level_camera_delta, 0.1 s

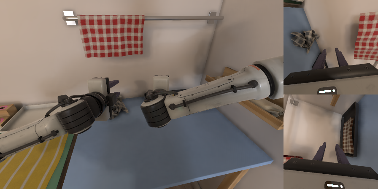R 94 254 472, 23 25 94, 2 97 -26, 41. L -108 255 457, 14 26 96, -2 -97 26, 40. Base. Head 0 32. Camera 427, 0 53 85, 100 0 0

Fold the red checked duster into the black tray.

R500500500 L500500500 B487499548
